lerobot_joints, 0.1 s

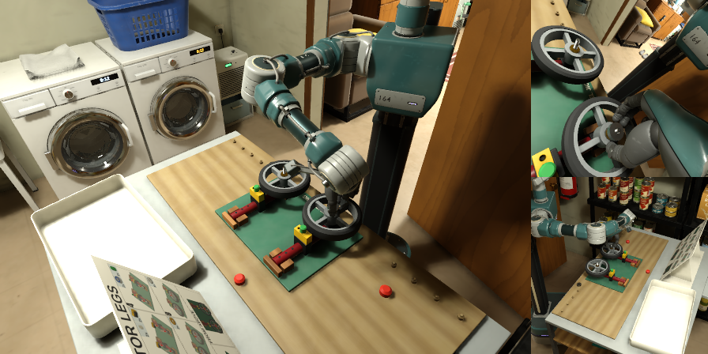R joints 97 20 -104 81 125 -104 -132, 466 -41 109, 0 0 -100, -98 -21 0, 32, tips 15 23 124, 24 70 125, 7 71 126, -10 40 66, -21 39 60. Torso joints 680. Base. Camera 1060 118 703, -67 -39 -64, -47 88 -5
{"j1.pos": 96.6, "j2.pos": 20.1, "j3.pos": -104.1, "j4.pos": 81.3, "j5.pos": 124.9, "j6.pos": -104.5, "j7.pos": -131.6, "grip.pos": 34, "thumb_x.pos": 14.9, "thumb_y.pos": 23.2, "thumb_z.pos": 124.1, "index_x.pos": 23.8, "index_y.pos": 70.2, "index_z.pos": 124.8, "middle_x.pos": 6.7, "middle_y.pos": 70.9, "middle_z.pos": 125.6, "ring_x.pos": -9.7, "ring_y.pos": 40.4, "ring_z.pos": 66.1, "little_x.pos": -21.0, "little_y.pos": 38.8, "little_z.pos": 59.9, "t1.pos": 679.6, "forward.pos": 0.0, "left.pos": 0.0, "turn_left.pos": 0.0}

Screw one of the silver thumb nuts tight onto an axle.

{"j1.pos": 96.5, "j2.pos": 20.2, "j3.pos": -104.5, "j4.pos": 81.3, "j5.pos": 125.1, "j6.pos": -103.9, "j7.pos": -131.5, "grip.pos": 25, "thumb_x.pos": 14.9, "thumb_y.pos": 27.2, "thumb_z.pos": 124.1, "index_x.pos": 23.8, "index_y.pos": 67.2, "index_z.pos": 124.8, "middle_x.pos": 6.7, "middle_y.pos": 64.9, "middle_z.pos": 124.6, "ring_x.pos": -9.8, "ring_y.pos": 40.3, "ring_z.pos": 65.3, "little_x.pos": -20.7, "little_y.pos": 38.7, "little_z.pos": 59.9, "t1.pos": 681.9, "forward.pos": 0.0, "left.pos": -0.1, "turn_left.pos": 0.0}
